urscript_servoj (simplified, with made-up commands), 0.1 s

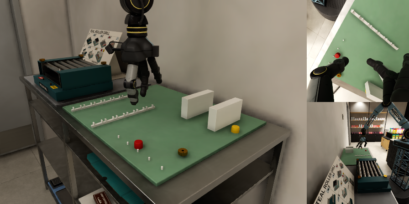R joints 48 38 4 108 -5 34 -54, 505 -453 141, 0 0 -100, 98 22 0, 53, tips 0 -39 176, 30 125 157, 0 37 178, -30 125 157. Torso joints 672. Base. Camera -88 -853 384, 81 47 -36, 50 -86 0
servoj([0.8457, 0.6679, 0.0675, 1.8856, -0.0798, 0.5882, -0.9431])
rq_move(167)
set_thumb([0.000, -0.039, 0.176])
set_index([0.030, 0.125, 0.157])
set_middle([0.000, 0.037, 0.178])
set_ring([-0.030, 0.125, 0.157])
set_torso([0.672])
set_base([0.000, 0.000, 0.0000])

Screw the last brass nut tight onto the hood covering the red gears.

servoj([0.9219, 0.7253, 0.0483, 1.7958, -0.0591, 0.6193, -0.9585])
rq_move(166)
set_index([0.030, 0.124, 0.157])
set_ring([-0.030, 0.124, 0.157])
